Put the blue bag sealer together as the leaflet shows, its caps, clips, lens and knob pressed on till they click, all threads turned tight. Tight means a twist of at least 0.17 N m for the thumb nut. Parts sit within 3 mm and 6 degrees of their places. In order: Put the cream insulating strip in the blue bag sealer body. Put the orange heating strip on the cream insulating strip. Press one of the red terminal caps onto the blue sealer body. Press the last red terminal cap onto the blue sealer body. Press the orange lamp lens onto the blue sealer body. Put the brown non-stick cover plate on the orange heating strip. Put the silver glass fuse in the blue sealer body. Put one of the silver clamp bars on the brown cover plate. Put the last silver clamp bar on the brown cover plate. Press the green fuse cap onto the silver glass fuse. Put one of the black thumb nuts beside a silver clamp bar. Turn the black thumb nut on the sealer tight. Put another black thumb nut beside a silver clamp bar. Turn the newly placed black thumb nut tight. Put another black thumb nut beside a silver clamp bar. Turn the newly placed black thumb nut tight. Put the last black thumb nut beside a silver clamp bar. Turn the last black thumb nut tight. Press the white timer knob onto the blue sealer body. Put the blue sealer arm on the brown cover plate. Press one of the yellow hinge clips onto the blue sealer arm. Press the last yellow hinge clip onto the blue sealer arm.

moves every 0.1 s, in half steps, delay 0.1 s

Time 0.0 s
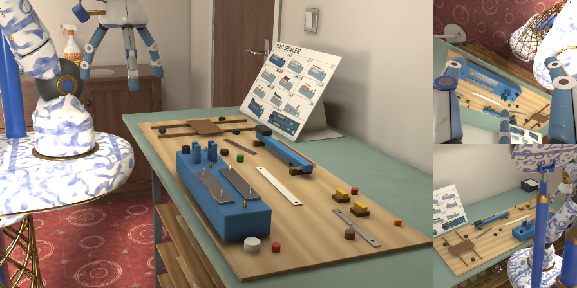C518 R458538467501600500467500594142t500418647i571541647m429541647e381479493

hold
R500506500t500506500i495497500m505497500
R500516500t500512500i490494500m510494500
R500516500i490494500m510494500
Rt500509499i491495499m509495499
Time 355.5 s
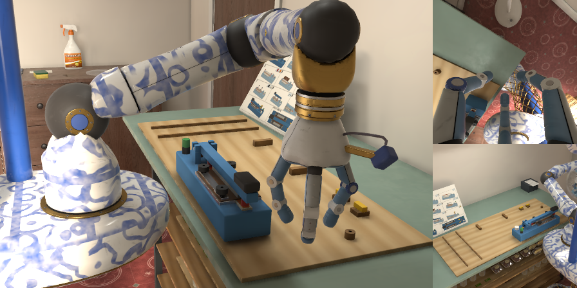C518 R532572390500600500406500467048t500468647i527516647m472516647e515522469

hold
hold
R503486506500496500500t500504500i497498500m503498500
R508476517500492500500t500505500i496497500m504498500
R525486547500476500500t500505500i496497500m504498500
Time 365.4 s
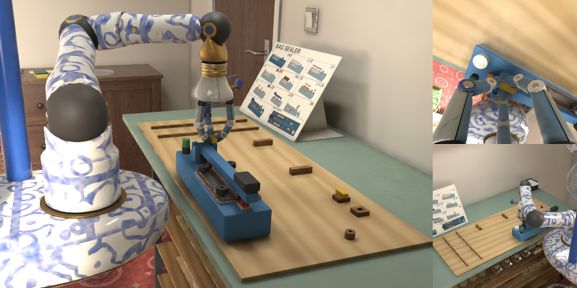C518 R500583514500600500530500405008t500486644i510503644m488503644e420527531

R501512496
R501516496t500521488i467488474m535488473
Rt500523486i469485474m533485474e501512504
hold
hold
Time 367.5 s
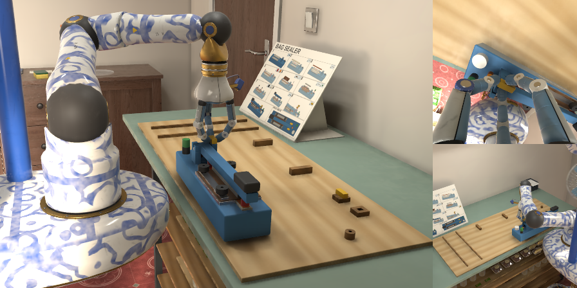C518 R500583514500600500530500405016t500481645i513504644m484503645e420527531

Rt500490501m491511501
Rt500497501i503504501m493510501
Rt500502501m495508502
Ri501502501
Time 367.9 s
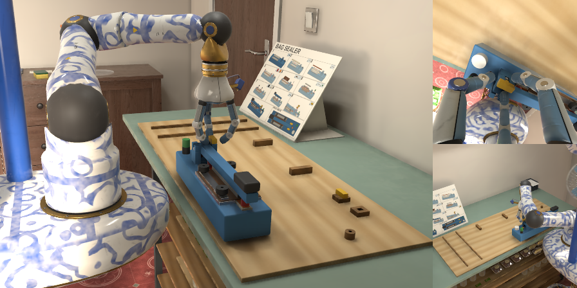C518 R500583514500600500530500405037t500472646i521511646m476514646e420527531

hold
hold
Rm498501502
R500500500m499501502
R500484500m499500502
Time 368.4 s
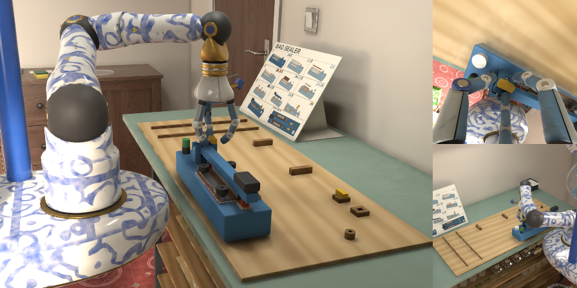C518 R500582514500600500530500405037t500475647i522513647m476516647e420527531

R506468497m500500501
R537458489500498500500m502497500e539482503
R572460480m503497499
R603484472
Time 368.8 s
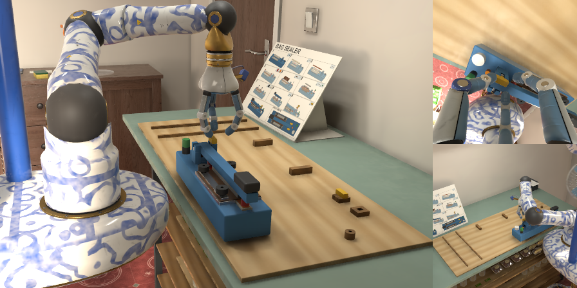C518 R507575512500600499531500405036t500475647i522513647m476514648e429523531

R618510463
R624528463500498498500e626502495
R624536463e626516489
R620542463502498498500e621522481
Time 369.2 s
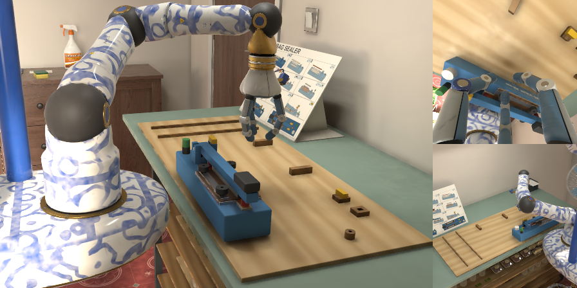C518 R532579504499600499532499405035t500475647i522513647m478514647e455523530

R620544463e617524474
R620546465e614530466
R620546465502498498500e611532456
R612548466e600536452
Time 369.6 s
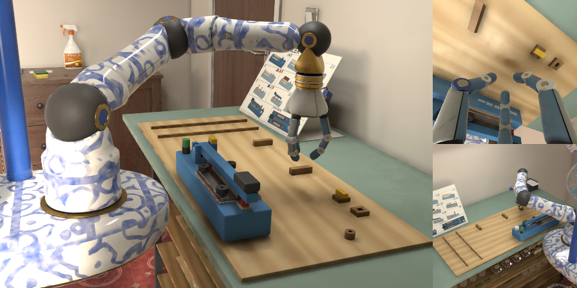C518 R557588497499600499533500406035t500475647i522513647m478513647e480528523

R601546470e588534449
R572540478e561528461
R545530488e535522477
R522516495e515510490
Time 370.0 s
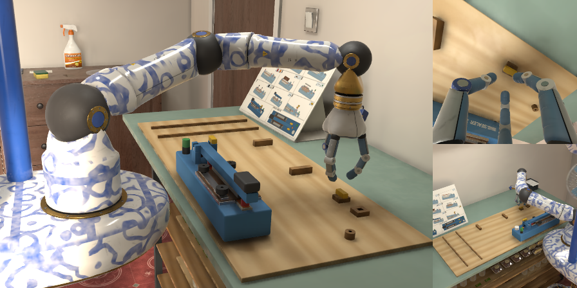C518 R573596492499600500533500406035t500475647i522513647m478513647e494534514

hold
hold
hold
hold
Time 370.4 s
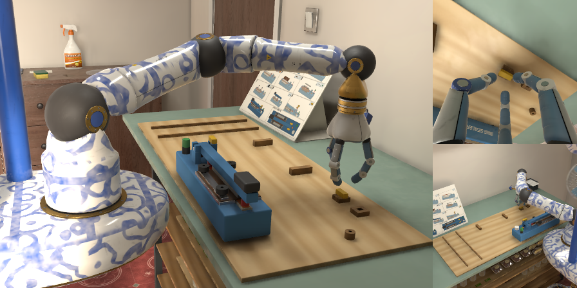C518 R573597492500600500533500406035t500475647i522513647m478513647e495535514

R500512500
R502524500
R502532500
R500532498
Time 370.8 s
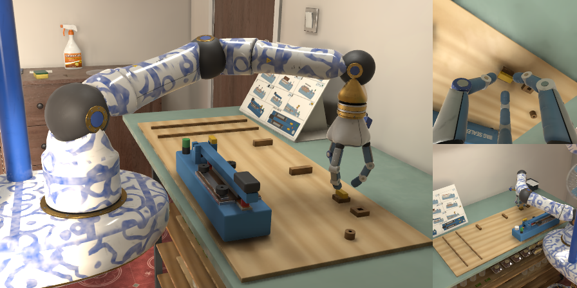C518 R574601492500600500533500406035t500475647i522513647m478513647e495536514

R500526498
R500518500
R500510500
hold
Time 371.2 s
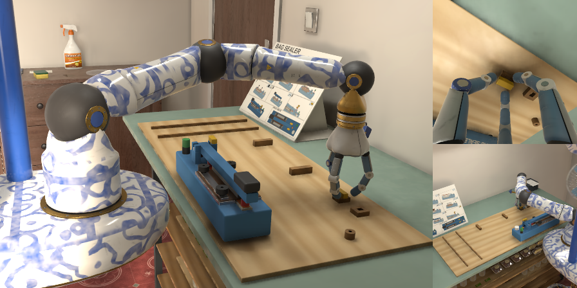C518 R574605492500600500533500406035t500475647i522513647m478513647e495538514

hold
Rt500503500i497498500m503498500
Rt500506500i495497500m505496500
hold
Rt500506500i495497500m505497500
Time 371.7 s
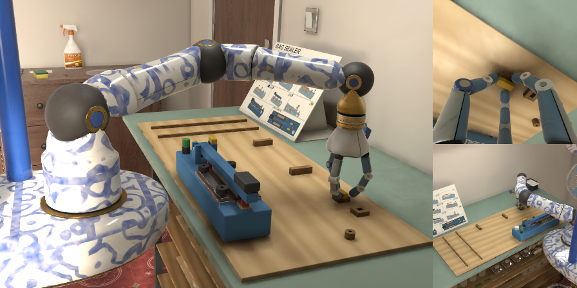C518 R574605492500600500533500406027t500479647i518510647m480511647e495538514

Rt500501500i495497500m501499499
Ri495497500m501500499
Ri495497499
Ri495497499
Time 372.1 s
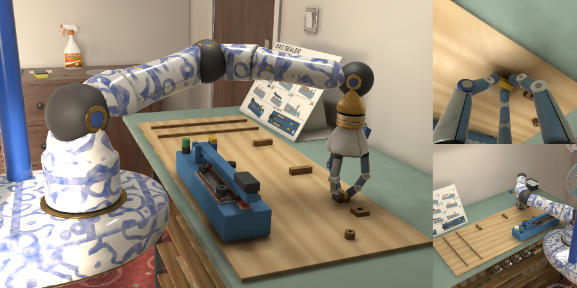C518 R574605492500600500533500406021t500480647i513507647m482510647e495538514

Ri495497500
Rt500502499i499499499m501499499
Rt500506498i496498498m505497498
Ri496498497m506497498
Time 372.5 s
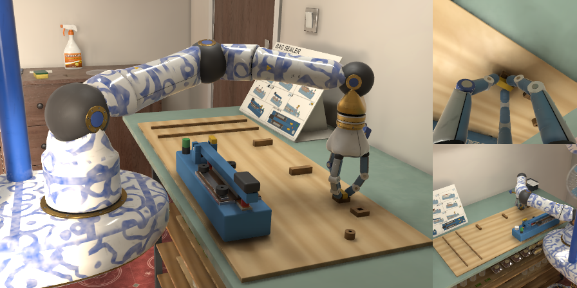C518 R574605492500600500533500406018t500480647i511506647m483510646e495538514

hold
Rt500505498i495497497m504498498
Rt500506497i494496496m505497497
Ri493496496
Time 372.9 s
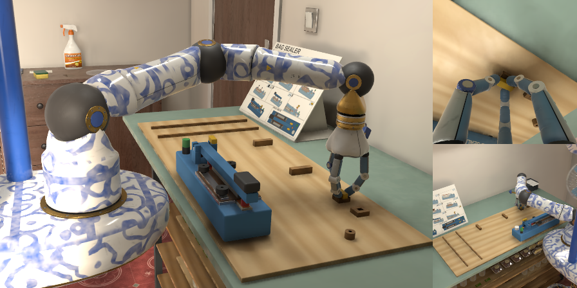C518 R574605492500600500533500406016t500482647i510506646m485509646e495538514

hold
R500496500m505497498
R500490500
R498482500
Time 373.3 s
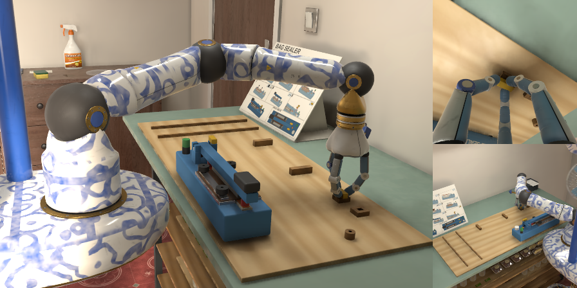C518 R574604492500600500533500406016t500482646i510506646m484509645e495538514

R488474502e489492508
R473468506e476488517
R447460511m506498498e452478533
R424454517t500503499
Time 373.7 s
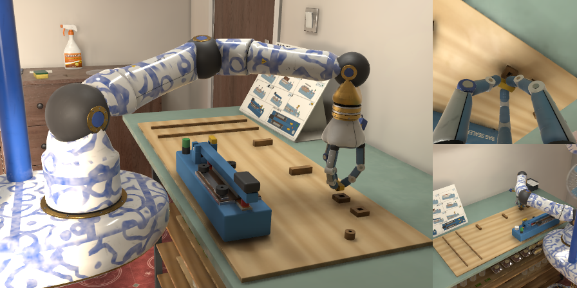C518 R568598493500600500533500406014t500483645i510505646m485508645e490535518

R402448522t500504499i493495496m507497497
R390446525t500505498i491495495m508496496e399460544
R383446526t500506498i490495495m509496496e393468541
R383448526
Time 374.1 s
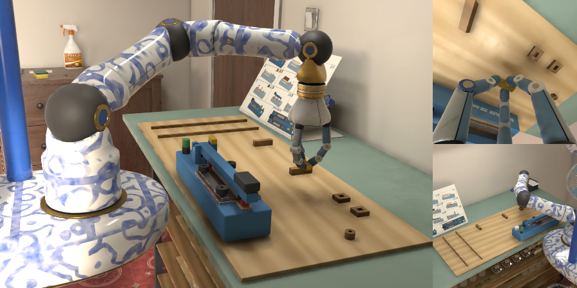C518 R547587498501600501533500406013t500484646i510505646m485508645e469526527

R383448526
R383448526498498502500e383474516
R383450526i490495494e382484510
R381454527e379490503
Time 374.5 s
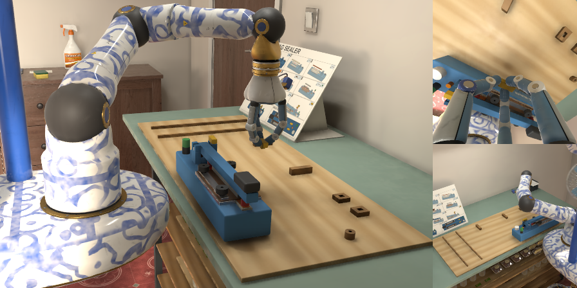C518 R522577504502600501534500406013t500484646i510505646m485508645e444521531

R379462527e378496495
R379472527e377504489
R392496525i490496495m510497496e391518489
R410518521e410530488
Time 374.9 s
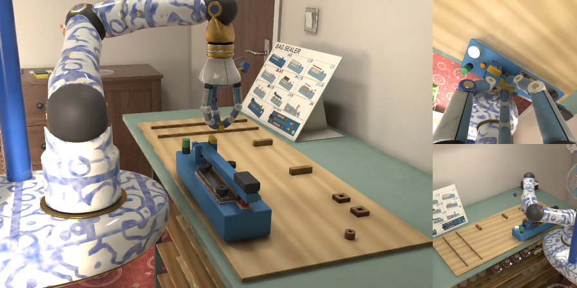C518 R498572509502600500534500406013t500484646i510505646m485508645e419522529

R445532512
R475534506
R494522501t500504498i491497495m508498496
Rt500503499i493498496m506499497
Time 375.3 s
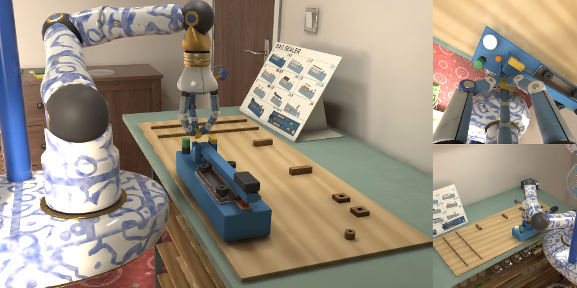C518 R491578511500600500534500406013t500484646i510505646m485508645e411527528

hold
hold
hold
R500508502498504500500
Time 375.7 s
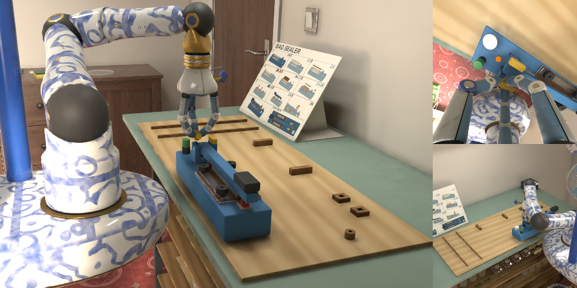C518 R491578511500600500534500406014t500484646i510506646m485509645e411526528

R499516504498508498500
R498516502t500502499i492497496m507498497
R498514500
hold
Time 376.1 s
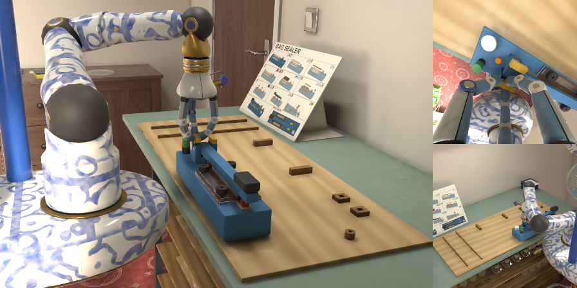C518 R490581511501600499531499405014t500484646i510505646m485509645e411529529

hold
hold
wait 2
R502504500t500508496i486494492m513494493
R502508500t500515492i478490485m521490487
